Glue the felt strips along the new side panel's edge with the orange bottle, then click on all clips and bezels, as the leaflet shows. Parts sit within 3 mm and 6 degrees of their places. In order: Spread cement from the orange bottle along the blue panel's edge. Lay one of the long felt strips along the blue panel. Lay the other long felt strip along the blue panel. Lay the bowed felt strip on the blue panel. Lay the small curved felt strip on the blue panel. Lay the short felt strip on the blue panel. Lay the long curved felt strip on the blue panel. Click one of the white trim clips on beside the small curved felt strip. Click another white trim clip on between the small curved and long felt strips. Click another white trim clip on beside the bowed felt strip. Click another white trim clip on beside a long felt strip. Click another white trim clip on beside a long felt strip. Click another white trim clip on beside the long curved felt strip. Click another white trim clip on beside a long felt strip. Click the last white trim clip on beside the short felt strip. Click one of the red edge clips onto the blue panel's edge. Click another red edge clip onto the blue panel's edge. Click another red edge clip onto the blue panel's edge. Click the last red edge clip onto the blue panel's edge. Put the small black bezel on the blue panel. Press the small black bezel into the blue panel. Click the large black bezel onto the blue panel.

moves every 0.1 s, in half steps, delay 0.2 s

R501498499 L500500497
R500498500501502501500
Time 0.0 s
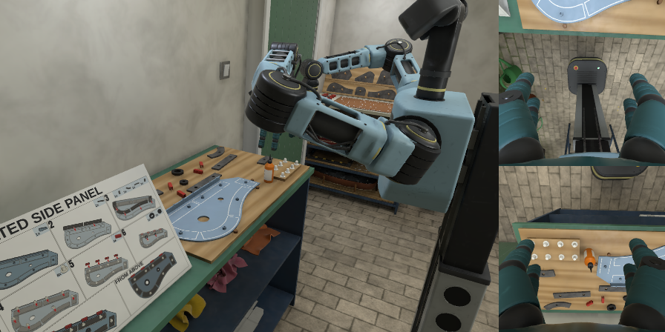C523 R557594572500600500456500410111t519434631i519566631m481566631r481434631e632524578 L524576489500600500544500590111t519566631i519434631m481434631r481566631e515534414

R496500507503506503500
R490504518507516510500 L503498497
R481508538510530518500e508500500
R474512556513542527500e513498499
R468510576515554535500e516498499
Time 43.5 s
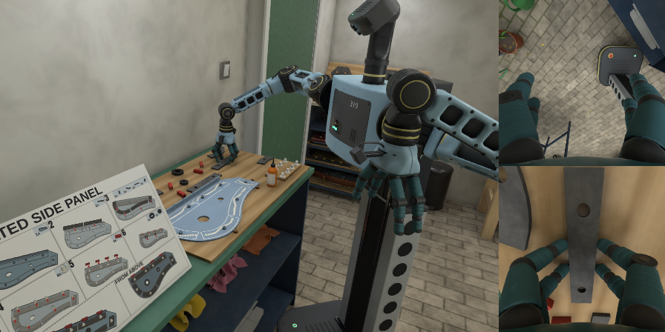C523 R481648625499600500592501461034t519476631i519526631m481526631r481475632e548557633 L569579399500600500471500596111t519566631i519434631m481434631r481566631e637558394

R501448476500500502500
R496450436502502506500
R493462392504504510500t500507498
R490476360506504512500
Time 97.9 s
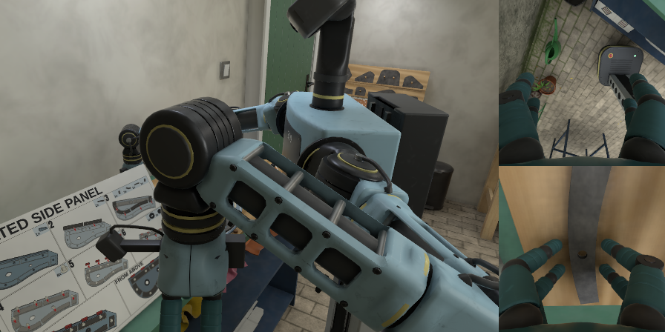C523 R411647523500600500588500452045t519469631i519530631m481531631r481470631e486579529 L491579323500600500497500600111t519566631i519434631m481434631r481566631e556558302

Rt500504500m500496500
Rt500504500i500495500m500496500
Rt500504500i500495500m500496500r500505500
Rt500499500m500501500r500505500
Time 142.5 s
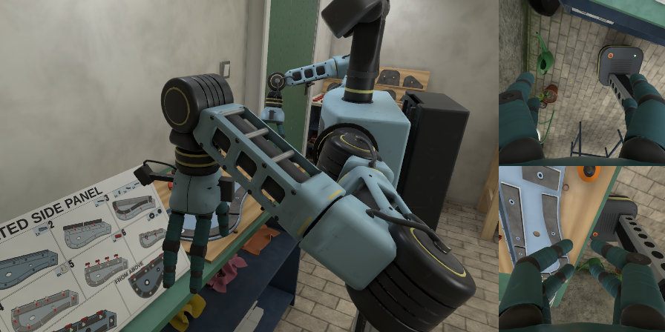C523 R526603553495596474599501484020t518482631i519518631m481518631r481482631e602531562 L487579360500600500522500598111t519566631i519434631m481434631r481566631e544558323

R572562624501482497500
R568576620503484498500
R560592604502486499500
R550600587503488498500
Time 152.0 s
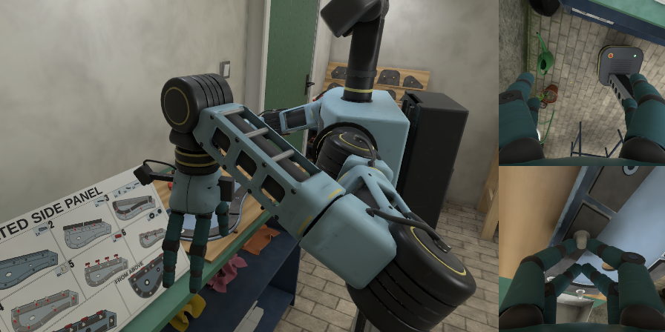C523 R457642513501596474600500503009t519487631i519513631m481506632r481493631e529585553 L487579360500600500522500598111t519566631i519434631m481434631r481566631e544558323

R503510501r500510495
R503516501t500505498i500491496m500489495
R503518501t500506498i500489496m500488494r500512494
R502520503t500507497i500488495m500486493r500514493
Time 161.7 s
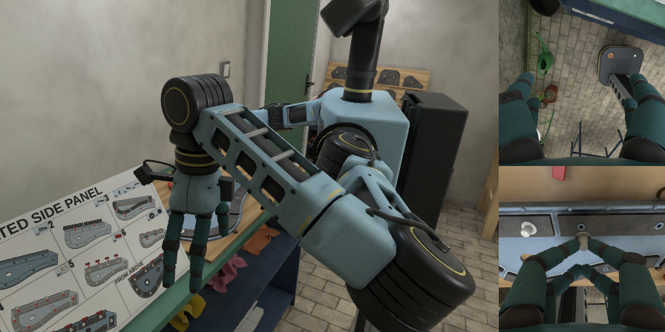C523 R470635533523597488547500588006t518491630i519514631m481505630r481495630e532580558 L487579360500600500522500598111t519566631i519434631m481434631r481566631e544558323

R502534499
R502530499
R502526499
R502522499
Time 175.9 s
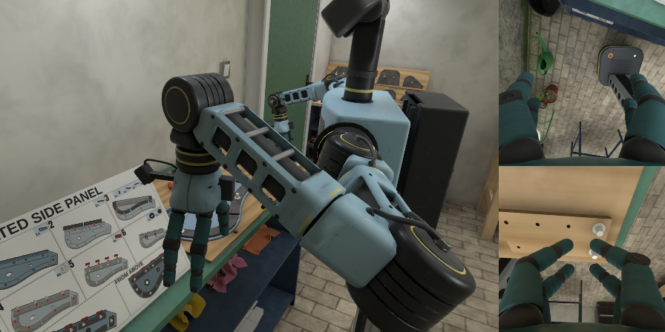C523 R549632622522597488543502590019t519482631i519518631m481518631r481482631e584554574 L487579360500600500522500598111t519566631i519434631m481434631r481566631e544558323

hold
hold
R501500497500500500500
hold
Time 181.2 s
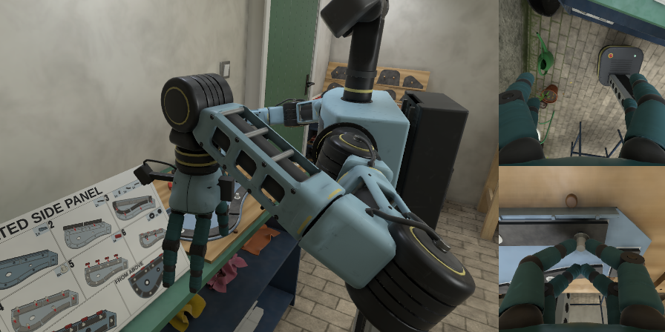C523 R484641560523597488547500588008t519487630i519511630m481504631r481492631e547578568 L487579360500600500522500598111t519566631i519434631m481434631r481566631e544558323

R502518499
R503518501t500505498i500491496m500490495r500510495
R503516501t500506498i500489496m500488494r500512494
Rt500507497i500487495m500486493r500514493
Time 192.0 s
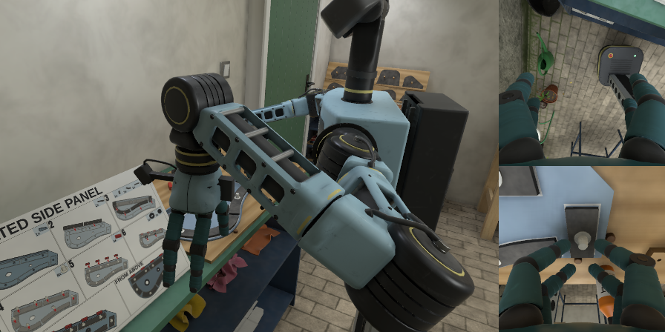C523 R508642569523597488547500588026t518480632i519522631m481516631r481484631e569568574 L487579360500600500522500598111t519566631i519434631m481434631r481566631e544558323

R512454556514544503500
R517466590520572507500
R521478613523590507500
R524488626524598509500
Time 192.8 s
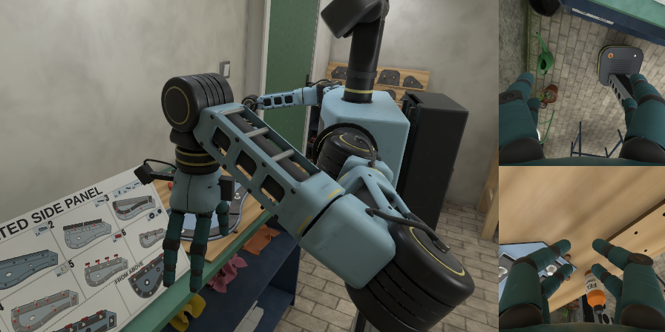C523 R512632597509599494595494531025t518479631i519520631m481520631r481480631e577560575 L487579360500600500522500598111t519566631i519434631m481434631r481566631e544558323

R514512566510554508500
R509510534506528506500
hold
hold
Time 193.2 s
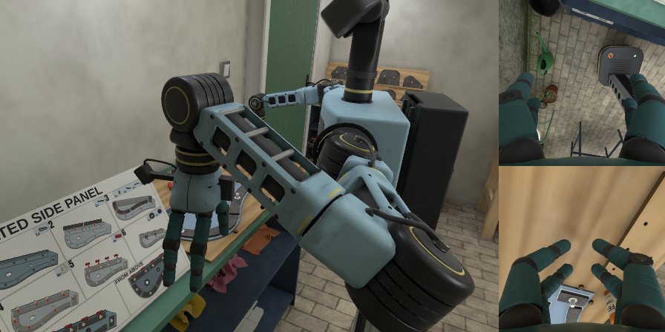C523 R515634613501600498599499487025t518479631i519520631m481520631r481480631e578560575 L487579360500600500522500598111t519566631i519434631m481434631r481566631e544558323

R502498499
hold
B500499501
B498495508
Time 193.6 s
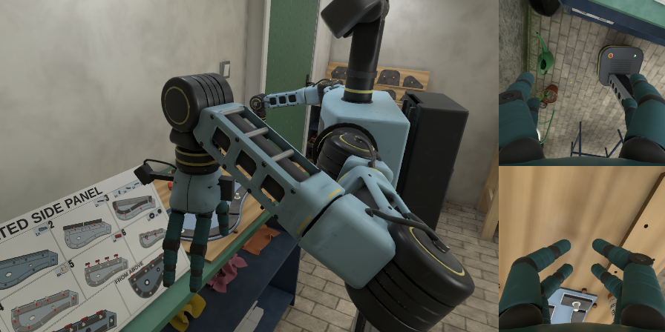C523 R515634614500600500599500485025t518479631i519520631m481520631r481480631e579560575 L487579360500600500522500598111t519566631i519434631m481434631r481566631e544558323

B495487520
B492476535
B490467549
B488460560
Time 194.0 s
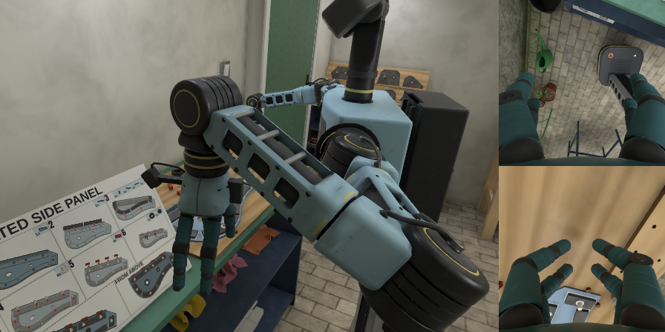C523 R510634614500600500599500489025t518479631i519520631m481520631r481480631e577560577 L492580359501600500518500598111t519566631i519434631m481434631r481566631e548558324

B486454568
B486451573
B486450575
B486452573
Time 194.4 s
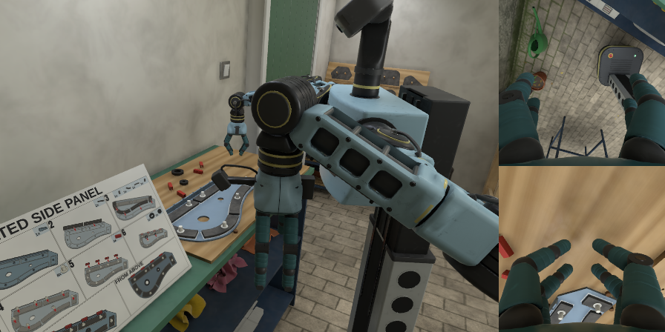C523 R490634616500600500600500507025t518479631i519520631m481520631r481480631e562560590 L518579363500600500500500600111t519566631i519434631m481434631r481566631e577558336

B487455568
B488460559
B490468548
B493477535
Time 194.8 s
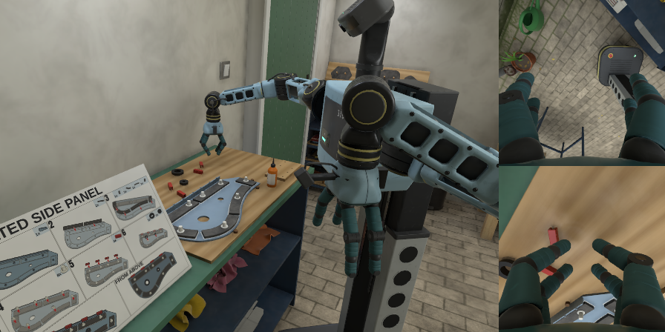C523 R465634613500600499596500528025t518479631i519520631m481520631r481480631e541560603 L545579371500600500479500598111t519566631i519434631m481434631r481566631e609558358

B496487520
hold
hold
hold
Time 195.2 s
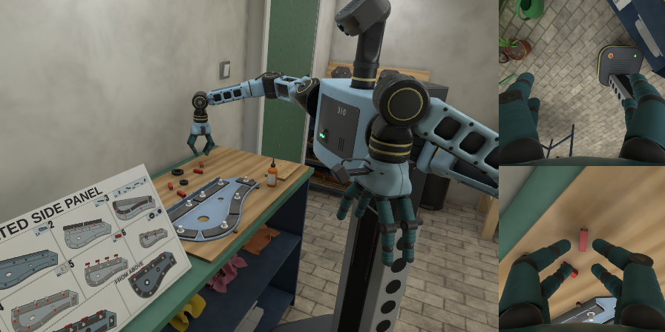C523 R455634611500600499593500536025t518479631i519520631m481520631r481480631e529560608 L556579377500600500471500596111t519566631i519434631m481434631r481566631e624558372

hold
hold
hold
hold
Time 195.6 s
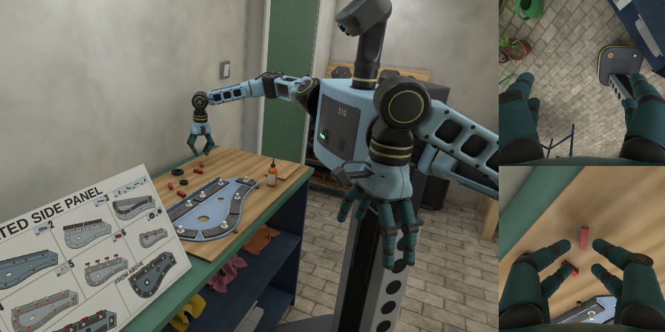C523 R455634610500600500593500536025t518479631i519520631m481520631r481480631e529560608 L556579376500600500471500596111t519566631i519434631m481434631r481566631e624558372

R502498498
hold
hold
hold
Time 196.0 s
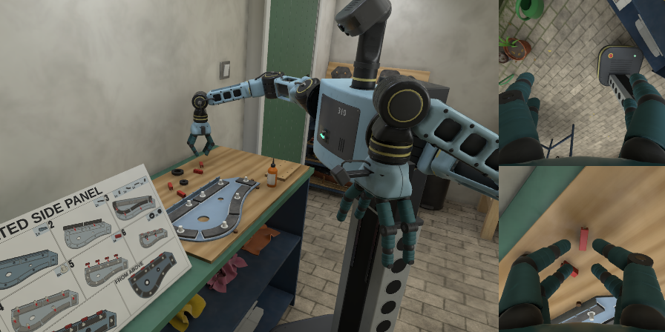C523 R455634610500600499593500536025t518479631i519520631m481520631r481480631e529560608 L556579376500600500471500596111t519566631i519434631m481434631r481566631e624558372

hold
R502512502500504500500
R502528504500510500500
R502546504500514500500
R502554504500514500500
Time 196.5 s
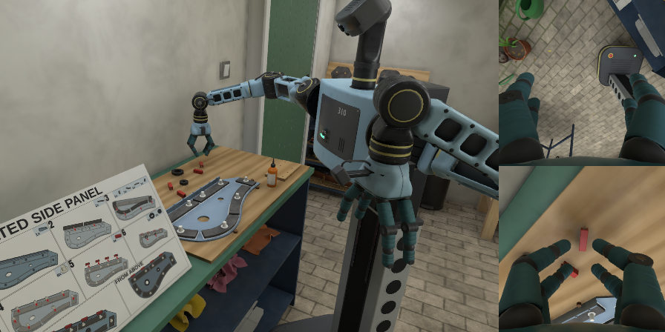C523 R455635611500600499594500535025t518479631i519520631m481520631r481480631e529560608 L556579376500600500471500596111t519566631i519434631m481434631r481566631e624558372

R504552504502510500500
R504544502t500504500i500495500m500496500r500505500
R502528500
R502514500t500504500i500495500m500496500r500505500
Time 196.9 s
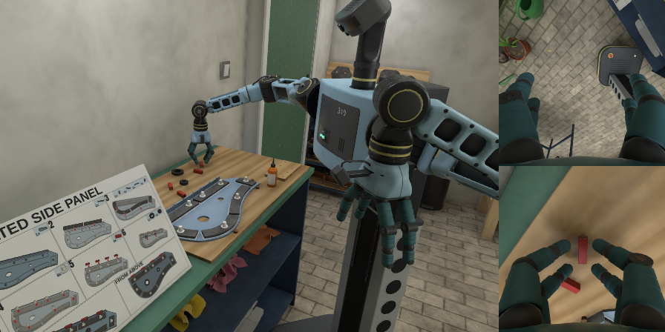C523 R455645611501600500596500528025t518479631i519520631m481520631r481480631e527563607 L556579376500600500471500596111t519566631i519434631m481434631r481566631e624558372

Rt500504500i500495500m500496500r500505500
Rt500504500i500495500m500496500r500505500
Rt500504500i500495500m500496500r500505500
Rt500504500i500495500m500496500r500505500
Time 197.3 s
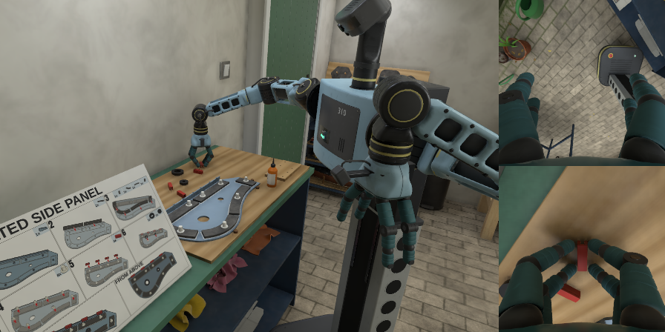C523 R455647611500600500596500527013t518485631i519514631m481515631r481486631e526565606 L556579376500600500471500596111t519566631i519434631m481434631r481566631e624558372

Rt500503499i500494498m500495498r500506498
Rt500510495i500482491m500483492r500518491
Rt500517491i500472483m500472484r500528483
Rt500519490i500470481m500471483r500530481
Ri500471482r500529482
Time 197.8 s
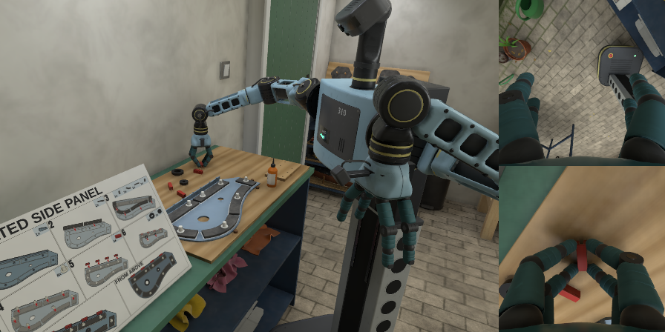C523 R455647611500600500596500527008t518487631i519512631m481513631r481489631e527565606 L556579376500600500471500596111t519566631i519434631m481434631r481566631e624558372

R502496500
R502482500
R504466498500502500500
R508452484500508500500
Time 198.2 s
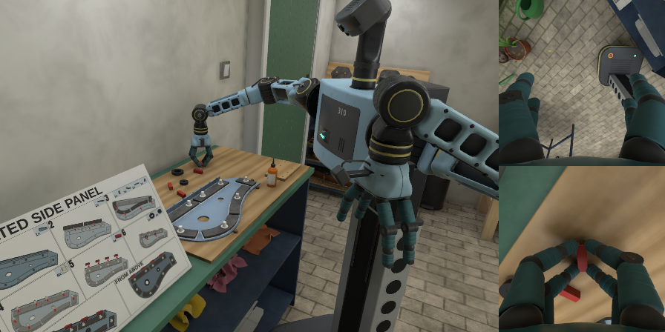C523 R455647611500600500596500527006t518488630i519511631m481513630r481490631e527565606 L556579376500600500471500596111t519566631i519434631m481434631r481566631e624558372

R517448462500518500500
R530456421500536500500
R543466385498554500500
R553478363498564500500
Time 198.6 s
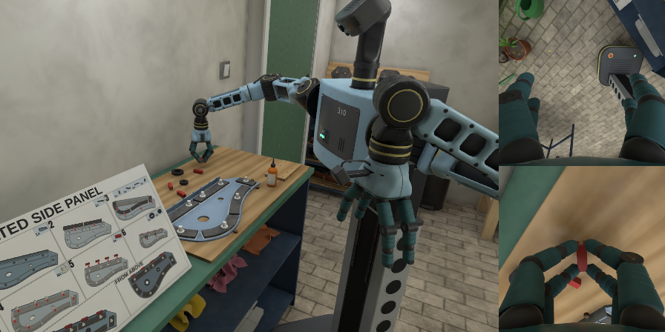C523 R456641609500600500597500523006t518488630i519511631m481513630r481490631e529561608 L556579376500600500471500596111t519566631i519434631m481434631r481566631e624558372

R555486355498566500500
R555496357498566498500
R551504363498564498500
R543510389498552498500
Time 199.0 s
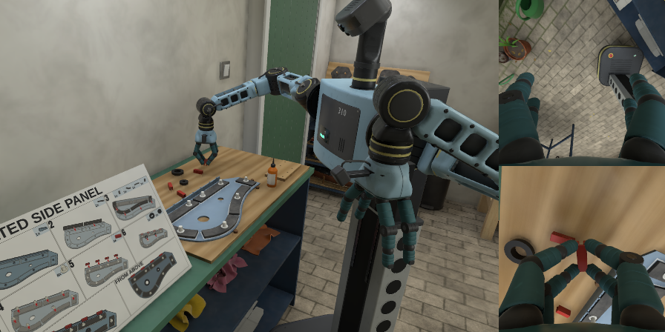C523 R464636587499600501599501489006t518488630i519511631m481513630r481490631e533556610 L556579376500600500471500596111t519566631i519434631m481434631r481566631e624558372

R532512417498538500500
R519508454498522500500
R509504478
hold
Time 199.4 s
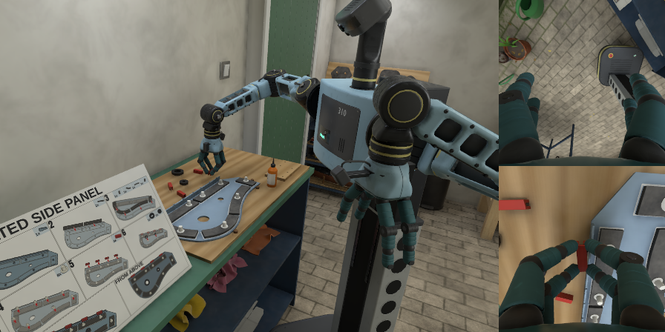C523 R472637567500600501590501457006t518488630i519511631m481513630r481490631e531558609 L556579376500600500471500596111t519566631i519434631m481434631r481566631e624558372

hold
R502500500498500500500
hold
hold
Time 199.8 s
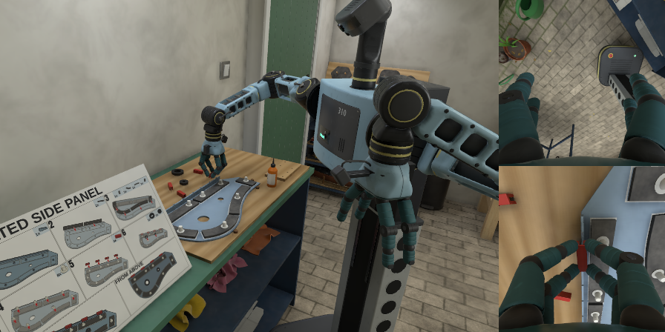C523 R473638564500600500588500453006t518488630i519511631m481513630r481490631e530559609 L556579376500600500471500596111t519566631i519434631m481434631r481566631e624558372

R502504502500504500500
R502512502500508500500t501517492m500471483
R502520502500510500500
R502526500500508500500
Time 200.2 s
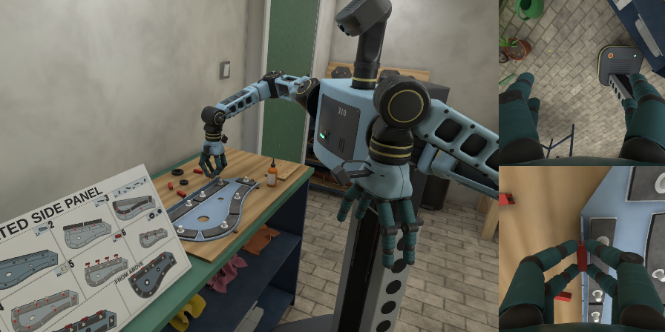C523 R473638564500600500588500452006t518488630i519511631m481513630r481490631e530559609 L556579376500600500471500596111t519566631i519434631m481434631r481566631e624558372

R504526500
R502526500500502500500
R502522500
R502522500
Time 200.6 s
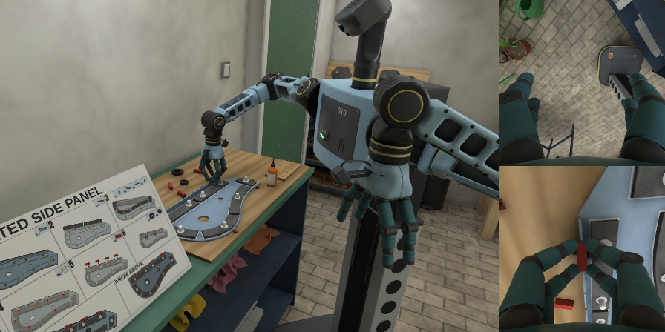C523 R473643564500600500586500448006t519488630i519511631m481512630r481490631e530561608 L556579376500600500471500596111t519566631i519434631m481434631r481566631e624558372

R502518500
R502520502
R502520502
hold
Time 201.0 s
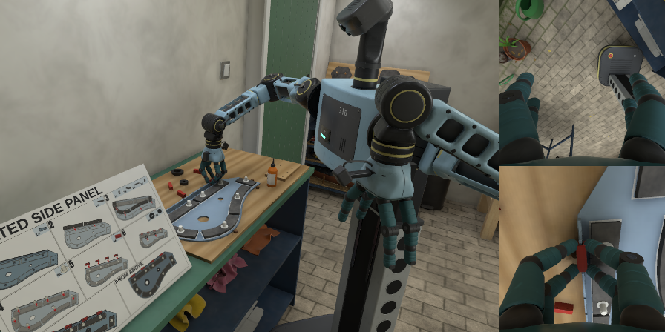C523 R473645564500600500585500448006t519488630i519510630m481512630r481490631e529562608 L556579376500600500471500596111t519566631i519434631m481434631r481566631e624558372

hold
R500512500t500509496i500485493m500485493r500516493
R500508500t500501500i500501500m500501500r500501500
R500504500t500498500i500502500m500502500r500498500
R500502500t500498500i500502500m500502500r500498500
R502498500
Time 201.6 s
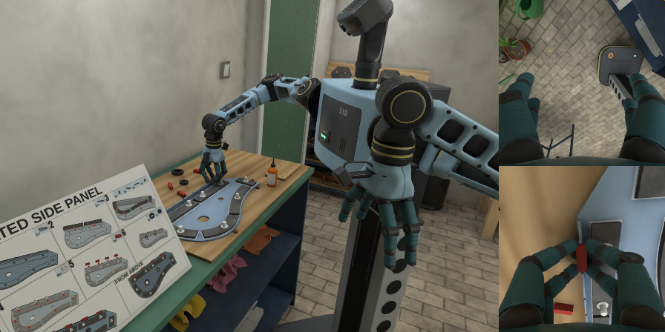C523 R473645564500600500585500448007t519487630i519511630m481513630r481489631e529562608 L556579376500600500471500596111t519566631i519434631m481434631r481566631e624558372

hold
R502492502
R502482502
R500464504500504500500
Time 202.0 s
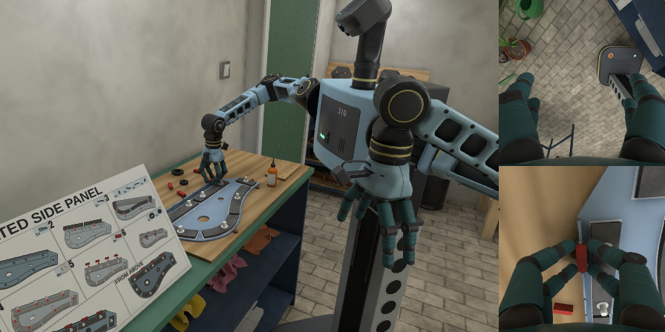C523 R473645564500600500585500448011t519485630i519513630m481515630r481487631e529562608 L556579376500600500471500596111t519566631i519434631m481434631r481566631e624558372

R496452508500512500500t500496500i500506500m500504500r500494500
R483454528500538500500i500507500r500493500
R469464549500568500500t500496501m500504501
R460480567500592500500m500503501
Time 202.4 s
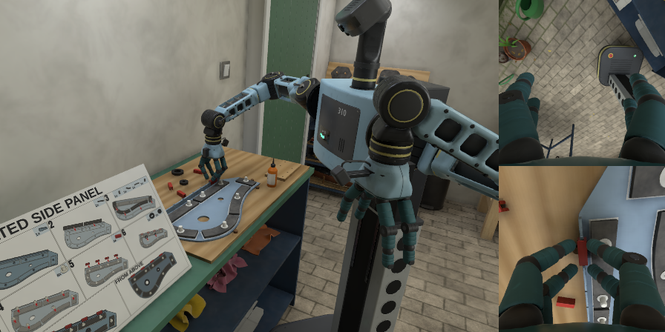C523 R472640565500600500584500446013t519484630i519514631m481516630r481486631e530560609 L556579376500600500471500596111t519566631i519434631m481434631r481566631e624558372

R456492575500602500500t500498501
R454500577500606500500
R452506577500606500500
R454510573500602500500
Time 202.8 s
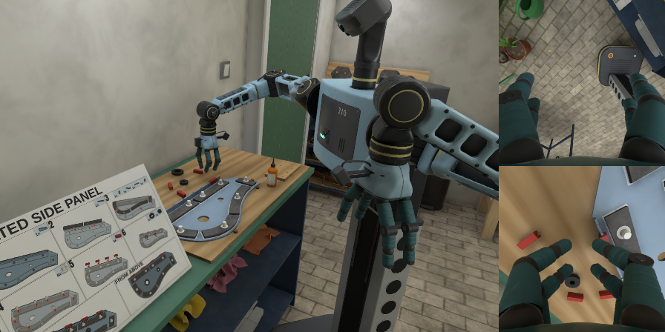C523 R466635575500600500549500413023t519480631i519520631m481520631r481480631e531558609 L556579376500600500471500596111t519566631i519434631m481434631r481566631e624558372

R458514569502596502500
R467516555502578502500
R477516541502558502500
R489512522502532502500
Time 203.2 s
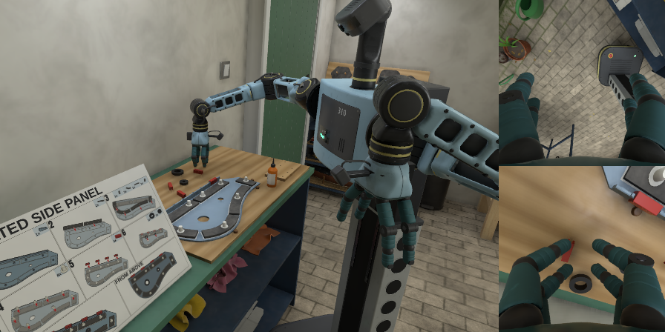C523 R457637588501600499488499401024t519480631i519520631m481520631r481480631e528561608 L556579376500600500471500596111t519566631i519434631m481434631r481566631e624558372

hold
R500500502
hold
hold
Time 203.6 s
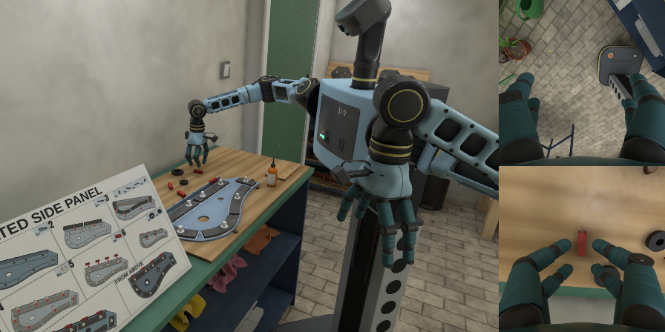C523 R454639593500600500463500407024t519480631i519520631m481520631r481480631e527564607 L556579376500600500471500596111t519566631i519434631m481434631r481566631e624558372

R504514500500502500500
R506528500500504500500
R508540500500506500500
R506538500t500505500i500496500m500495500r500504500
